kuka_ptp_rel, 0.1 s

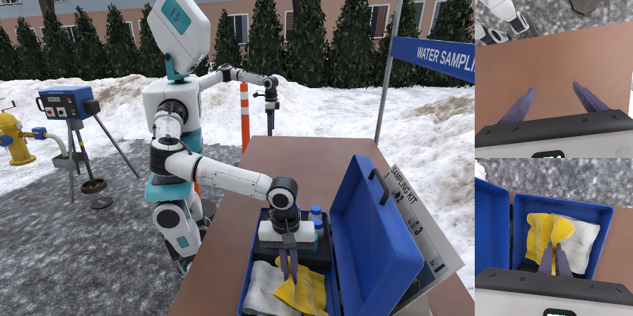R joints 76 87 -88 66 -85 74 -96, 373 -687 76, 9 -3 -100, -95 29 -10, 8. L joints 105 43 -108 92 101 -83 -151, 504 238 158, 0 0 -100, 30 96 1, 100. Torso joints 391. Base. Camera 219 -1205 667, 6 91 -42, 100 -8 -5

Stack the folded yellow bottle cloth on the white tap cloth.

R: PTP_REL {A1 -0.53, A2 -0.42, A3 -0.28, A4 -0.77, A5 0.53, A6 0.41, A7 -0.40}
R: GRIP(5.9)
